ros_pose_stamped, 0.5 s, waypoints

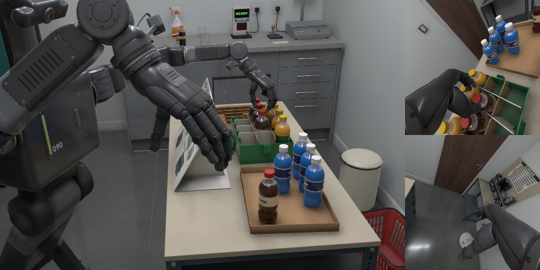R 552 -248 459, 0 0 -100, 100 0 0, 96, tips 15 -12 123, 21 106 124, 4 106 125, -13 107 122, -28 104 102. L 443 628 193, 1 0 -100, -99 17 -1, 39, tips 14 -20 124, 24 -74 126, 6 -73 125, -10 -42 59, -22 -41 53. Base. Camera 782 -719 731, -36 83 -43, 92 38 -4
right_pose: {position: {x: 0.5522, y: -0.2475, z: 0.4588}, orientation: {x: -0.707, y: -0.707, z: -0.001, w: 0.001}}
right_gripper: {position: 0.0960}
right_thumb: {thumb_x: 0.0150, thumb_y: -0.0120, thumb_z: 0.1231}
right_index: {index_x: 0.0211, index_y: 0.1056, index_z: 0.1242}
right_middle: {middle_x: 0.0040, middle_y: 0.1063, middle_z: 0.1253}
right_ring: {ring_x: -0.0125, ring_y: 0.1067, ring_z: 0.1216}
right_little: {little_x: -0.0281, little_y: 0.1044, little_z: 0.1022}
left_pose: {position: {x: 0.4429, y: 0.6279, z: 0.1935}, orientation: {x: -0.645, y: 0.764, z: -0.004, w: 0.004}}
left_gripper: {position: 0.0390}
left_thumb: {thumb_x: 0.0145, thumb_y: -0.0198, thumb_z: 0.1243}
left_index: {index_x: 0.0239, index_y: -0.0742, index_z: 0.1258}
left_middle: {middle_x: 0.0061, middle_y: -0.0735, middle_z: 0.1251}
left_ring: {ring_x: -0.0101, ring_y: -0.0419, ring_z: 0.0589}
left_little: {little_x: -0.0220, little_y: -0.0407, little_z: 0.0533}
base: {forward: 0.0000, left: 0.0000, turn_left: 0.000}

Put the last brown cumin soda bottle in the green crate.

right_pose: {position: {x: 0.5520, y: -0.2482, z: 0.4588}, orientation: {x: -0.707, y: -0.707, z: -0.001, w: 0.001}}
left_pose: {position: {x: 0.4739, y: 0.5246, z: 0.2160}, orientation: {x: -0.644, y: 0.765, z: -0.003, w: 0.003}}
left_gripper: {position: 0.0398}
left_thumb: {thumb_x: 0.0146, thumb_y: -0.0187, thumb_z: 0.1243}
left_index: {index_x: 0.0239, index_y: -0.0740, index_z: 0.1248}
left_middle: {middle_x: 0.0060, middle_y: -0.0743, middle_z: 0.1251}
left_ring: {ring_x: -0.0100, ring_y: -0.0413, ring_z: 0.0639}
left_little: {little_x: -0.0216, little_y: -0.0396, little_z: 0.0580}
base: {forward: 0.0000, left: -0.0001, turn_left: 0.000}
